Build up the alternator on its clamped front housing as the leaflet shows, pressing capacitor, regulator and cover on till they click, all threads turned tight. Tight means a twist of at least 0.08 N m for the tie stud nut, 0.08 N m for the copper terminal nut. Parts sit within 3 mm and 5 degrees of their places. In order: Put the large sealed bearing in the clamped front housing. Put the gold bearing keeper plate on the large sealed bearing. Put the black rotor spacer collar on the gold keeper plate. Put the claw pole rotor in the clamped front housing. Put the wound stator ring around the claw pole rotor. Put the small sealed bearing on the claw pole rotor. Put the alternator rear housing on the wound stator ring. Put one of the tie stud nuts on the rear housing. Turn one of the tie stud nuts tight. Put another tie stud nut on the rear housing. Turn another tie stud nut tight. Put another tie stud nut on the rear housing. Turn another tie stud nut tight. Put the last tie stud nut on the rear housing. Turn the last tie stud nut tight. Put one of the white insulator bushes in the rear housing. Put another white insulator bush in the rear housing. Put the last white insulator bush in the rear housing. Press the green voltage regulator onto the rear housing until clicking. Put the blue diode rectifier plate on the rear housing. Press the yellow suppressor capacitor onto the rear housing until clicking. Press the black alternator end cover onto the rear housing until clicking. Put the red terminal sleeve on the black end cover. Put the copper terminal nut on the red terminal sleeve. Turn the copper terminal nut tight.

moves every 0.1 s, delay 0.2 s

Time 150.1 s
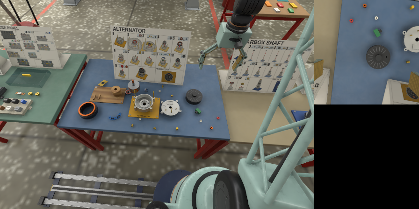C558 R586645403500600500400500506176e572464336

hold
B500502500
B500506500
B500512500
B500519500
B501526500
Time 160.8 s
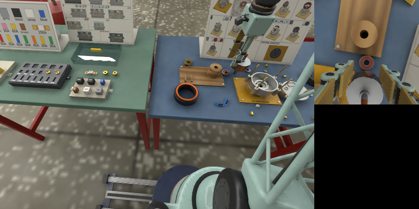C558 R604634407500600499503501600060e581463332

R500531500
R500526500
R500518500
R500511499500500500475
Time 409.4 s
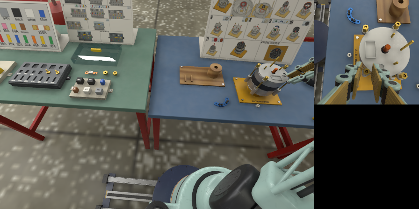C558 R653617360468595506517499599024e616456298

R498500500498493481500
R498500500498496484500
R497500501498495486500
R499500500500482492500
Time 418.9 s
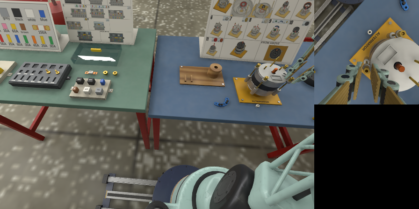C558 R653616361500600500435500576020e598449296

R500500500500458500500
R500500500500458500500
R500499500500458500500
R500500501500458500500
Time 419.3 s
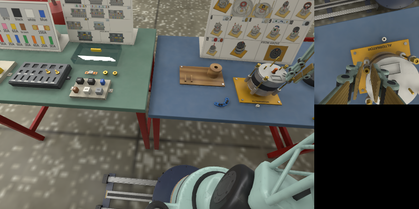C558 R653616361500600500403500524020e598449296

R500500500500458500500
R500500500500458500500
R500500500500458500500
R500500500500458500500
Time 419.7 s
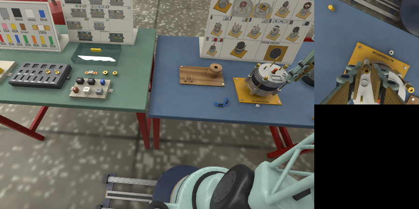C558 R653616361500600500407500464020e598449296

R500500500500458500500
R500500500500458500500
R500500500500458500500
R500500500500458500500
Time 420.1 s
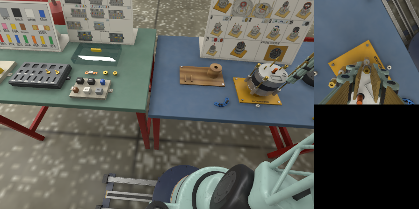C558 R653616361500600500445500416020e598449296

R500500500500458500500
R500500500500466500500
R500500500500482500500
hold
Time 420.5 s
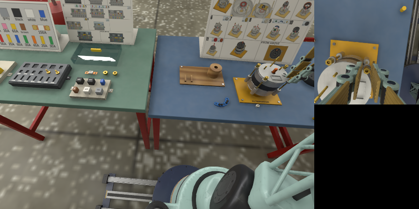C558 R653616361500600500500500400020e598449296

hold
R500500500500500500488
R500500500500500500500
hold
hold
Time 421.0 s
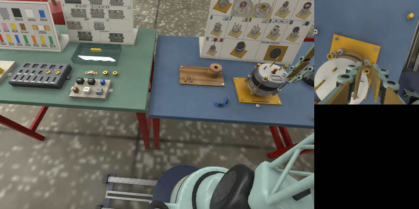C558 R653616361500600500505500400016e598449296

hold
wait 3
R500500500500517500500
R500500500500535500500
R500500500500542500500
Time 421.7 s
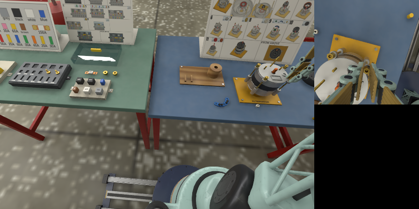C558 R653616361500600500503500400012e598449296

R500500500500542500500
R500500500500541500500
R500500500500533500500
R500500500500522500500
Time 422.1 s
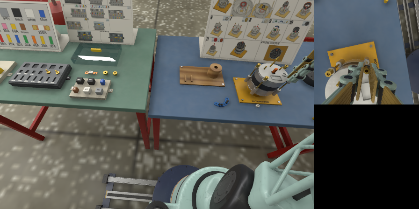C558 R653616361500600500445500416012e598449296

R500500500500515500500
R500500500500513500500
R500500500500514500500
R500500500500514500500
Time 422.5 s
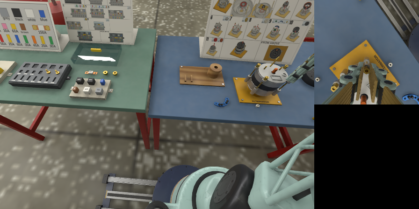C558 R653616361500600500422500438012e598449296

R500500500500514500500
R500500500500515500500
R500500500500524500500
R500500500500535500500
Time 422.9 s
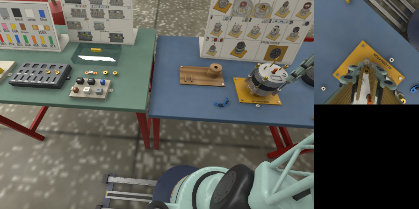C558 R653616361500600500410500456012e598449296

R500500500500540500500
R500500500500542500500
R500500500500542500500
R500500500500542500500
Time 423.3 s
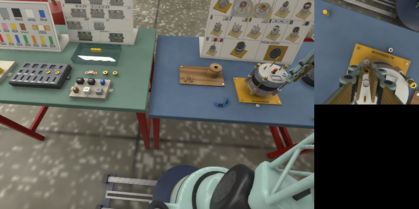C558 R653616361500600500400500504012e598449296

R500500500500542500500
R500500500500540500500
R500500500500529500500
R500500500500519500500
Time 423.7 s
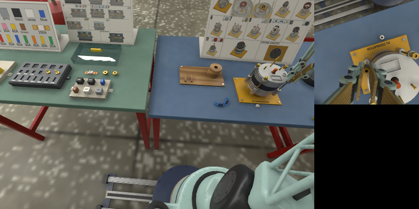C558 R653616361500600500421500562012e598449296

R500500500500514500500
R500500500500514500500
R500500500500514500500
R500500500500514500500
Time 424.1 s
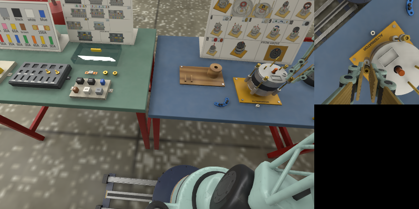C558 R653616361500600500442500582012e598449296

R500500500500513500500
R500500500500513500500
R500500500500514500500
R500500500500514500500
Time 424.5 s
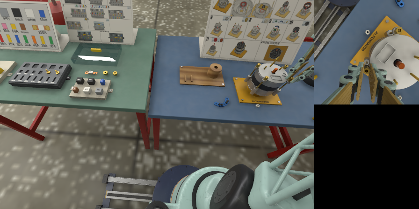C558 R653617361500600500460500592012e599449296

R500500500500514500500
R500500500500513500500
R500500500500513500500
R500500500500514500500
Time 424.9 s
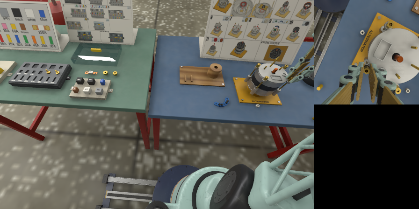C558 R653617361500600500480500598012e599450296

R500500500500514500500
R500500500500518500500
R500500500500529500500
R500499500500538500500
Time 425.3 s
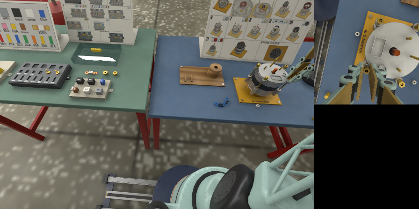C558 R653617361500600500504500600012e599450296

R500499500500533500500
R500499500500522500500
R500499500500516500500
R500499500500514500500
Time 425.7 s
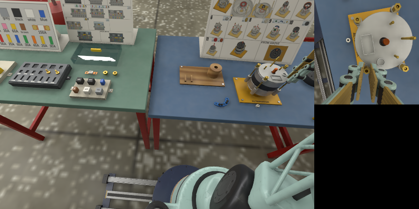C558 R653617361500600500545500589012e599449296

R500499500500513500500
R500499500500513500500
R500499500500514500500
R500499500500514500500
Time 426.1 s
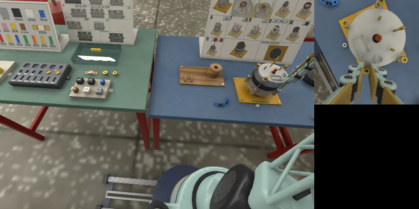C558 R653617361500600500564500577012e599449296

R500499500500514500500
R500499500500514500500
R500499500500514500500
R500499500500513500500
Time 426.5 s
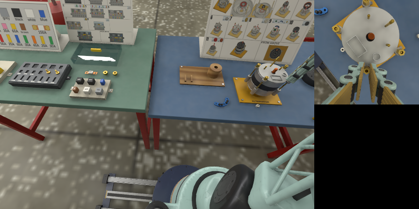C558 R653617361500600500577500564012e599449296

R500499500500513500500
R500499500500514500500
R500499500500514500500
R500499500500515500500
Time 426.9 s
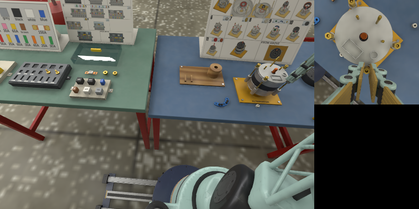C558 R653617361500600500588500547012e599449296

R500499500500524499500
R500499500500535499500
R500499500500536500500
R500499500500527501500
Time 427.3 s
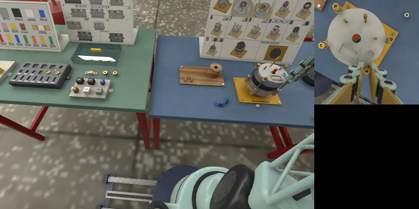C558 R653617361500600500598500518012e598449296

R500499500500518500500
R500499500500514499500
R500499500500513500500
R500499500500514500500
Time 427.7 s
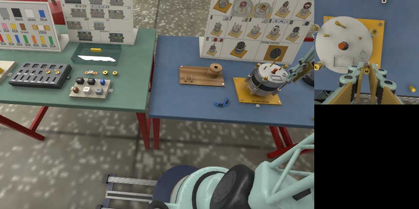C558 R653617361500600500598500481012e598449296

R500499500500514500500
R500499500500514500500
R500499500500511500510
R500499500500506500508
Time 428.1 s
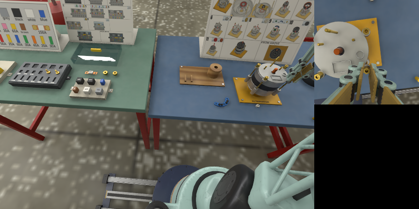C558 R653617361500600500592500462012e598450296

hold
hold
R500501500500497500500
R500500500500492500500
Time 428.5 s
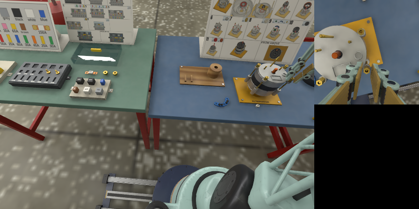C558 R653616361500600500589500455020e598449296

R500500500500488500500
R500500500500486500500
R500500500500486500500
R500500500500486500500
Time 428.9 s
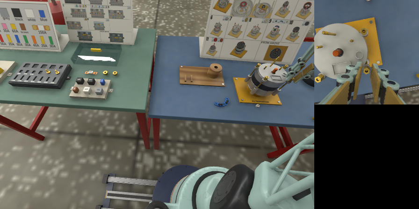C558 R653616361500600500594500466020e598449296

R500500500500486500500
R500500500500486500500
R500500500500486500500
R500500500500486500500
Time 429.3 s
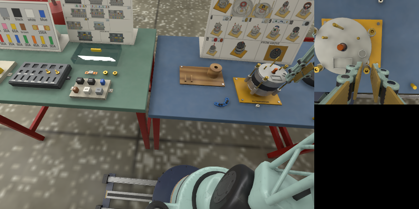C558 R653616361500600500599500486020e598449296

R500500500500486500500
R500500500500486500500
R500500500500487500500
R500500500500487500500
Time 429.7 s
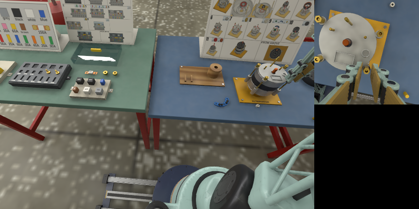C558 R653616361500600500600500507020e598449296

R500500500500486500500
R500500500500486500500
R500500500500479500500
R500500500500468500500
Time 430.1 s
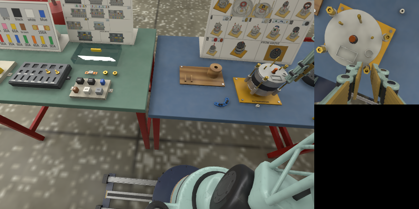C558 R653616361500600500596500527020e598449296

R500500500500460500500
R500500500500458500500
R500500500500458500500
R500500500500458500500
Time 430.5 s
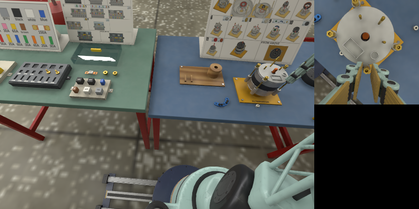C558 R653616361500600500573500568020e598449296

R500500500500458500500
R500500500500459500500
R500500500500467500500
R500500500500478500500
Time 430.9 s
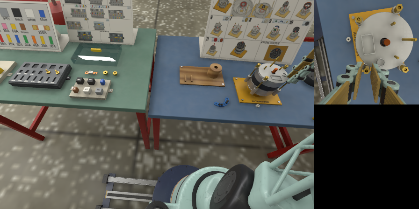C558 R653616361500600500520500598020e598449296

R500500500500485500500
R500500500500487500500
R500500500499487500500
R500500500499486500500
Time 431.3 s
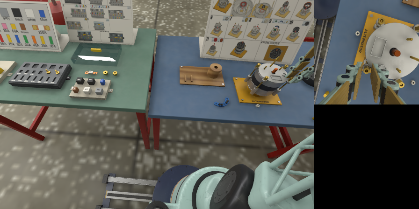C558 R653616361500600500488500599020e598449296

R500500500500486500500
R500500500500486500500
R500499500500487500500
R500500501500487500500
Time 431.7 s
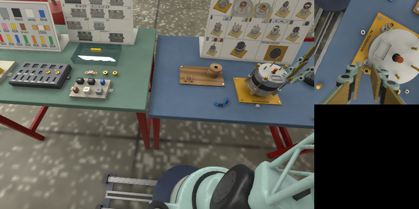C558 R653616361500600500468500595020e598449296

R500500500500486500500
R500500500500486500500
R500500500500486500500
R500500500500487500500
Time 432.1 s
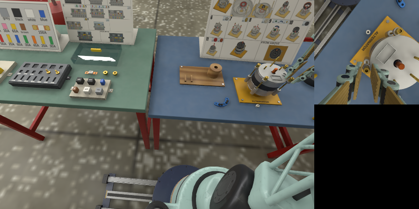C558 R653616361500600500449500586020e598449296

R500500500500486500500
R500500500500484500500
R500500500500475500500
R500500500500465500500
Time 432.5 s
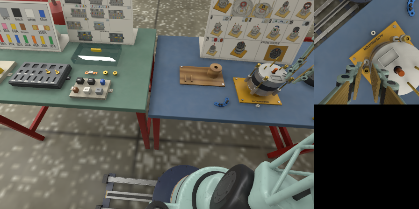C558 R653616361500600500433500574020e598449296

R500500500500459500500
R500500500500458500500
R500500500500458500500
R500500500500458500500
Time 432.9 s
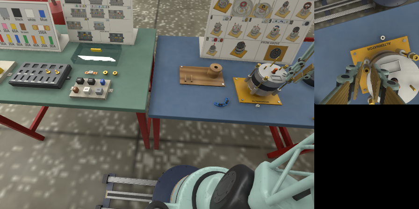C558 R653616361500600500405500531020e598449296

R500500500500458500500
R500500500500458500500
R500500500500458500500
R500500500500458500500
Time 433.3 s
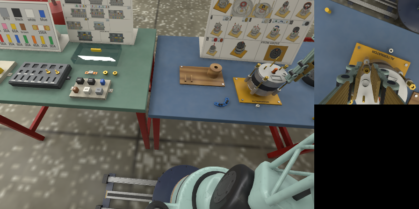C558 R653616361500600500405500470020e598449296

R500500500500458500500
R500500500500458500500
R500500500500458500500
R500500500500458500500
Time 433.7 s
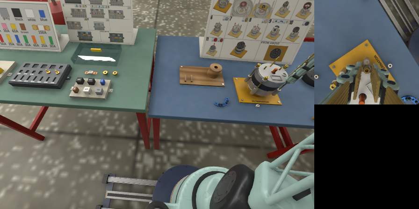C558 R653616361500600500440500420020e598449296

R500500500500458500500
R500500500500465500500
R500500500500482500500
hold
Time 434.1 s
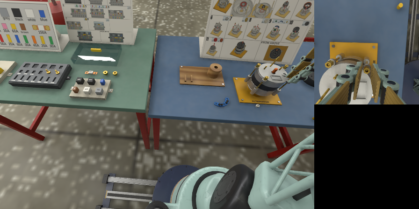C558 R653616361500600500496500400020e598449296

hold
R500500500500500500488
hold
hold
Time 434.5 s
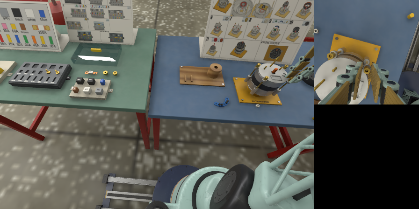C558 R653616361500600500506500400020e598449296

hold
hold
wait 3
R500500500500518500500
R500500500500535500500
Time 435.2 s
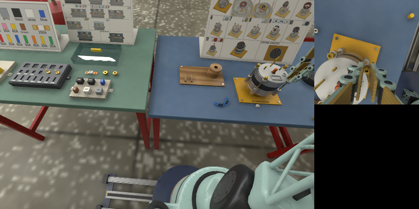C558 R653616361500600500506500400012e598449296

R500500500500542500500
R500500500500542500500
R500500500500542500500
R500500500500542500500
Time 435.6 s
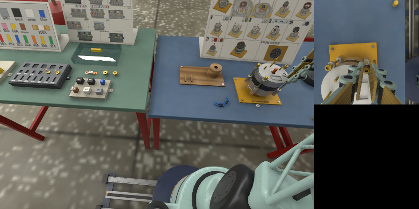C558 R653616361500600500459500409012e598449296

R500500500500542500500
R500500500500542500500
R500500500500542500500
R500500500500542500500
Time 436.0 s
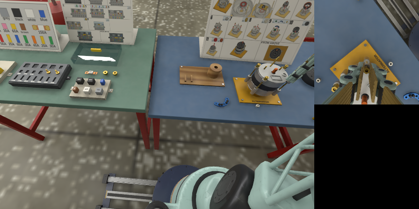C558 R653616361500600500414500449012e598449296

R500500500500542500500
R500500500500542500500
R500500500500542500500
R500500500500543500500
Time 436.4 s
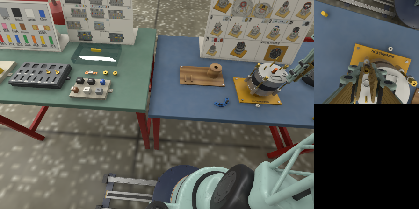C558 R653616361500600500400500509012e598449296

R500500500500542500500
R500500500500542500500
R500500500500542500500
R500500500500543500500
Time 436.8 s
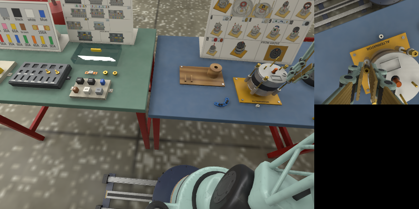C558 R653616361500600500429500571012e598449296

R500500500500542500500
R500500500500542500500
R500500500500542500500
R500500500501542500500
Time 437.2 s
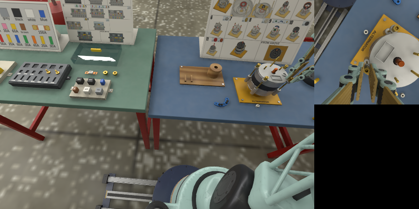C558 R653617361500600499476501597012e598449296

R500500500501542500500
R500499500500542500500
R500499500500542500500
R500499500500543500500
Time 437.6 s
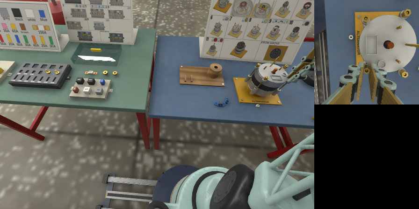C558 R653617361500600500537500593012e598449296

R500499500501543500500
R500499500500542500500
R500499500500542500500
R500499500500542500500
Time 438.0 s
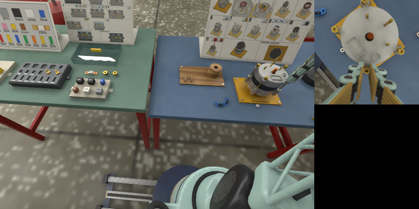C558 R653617361500600500584500554012e598449296

R500499500501542500500
R500499500500542500500
R500499500500542500500
R500499500500537500510
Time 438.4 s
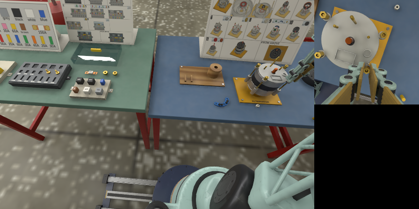C558 R653617361500600500600500495012e598449296

R500499500501522500508
R500499500500507500500
hold
R500500501500494500500
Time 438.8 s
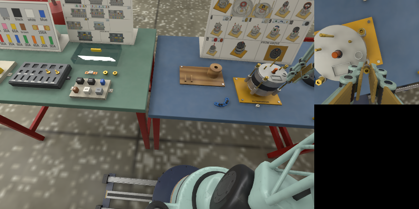C558 R653616361500600500589500454020e598449296

R500501500500479500500
R500500500500465500500
R500500500500458500500
R500500500500457500500
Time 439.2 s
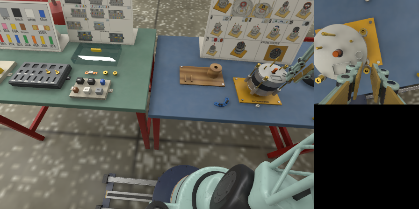C558 R653616361500600500596500472020e598449296

R500500500500458500500
R500500500500458500500
R500500500500458500500
R500500500500458500500
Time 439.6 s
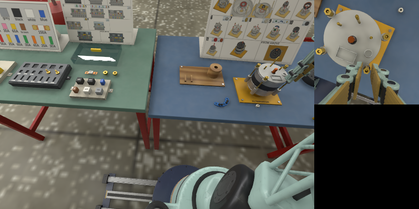C558 R653616361500600500594500533020e598449296

R500500500500458500500
R500500500500458500500
R500500500500458500500
R500500500500458500500
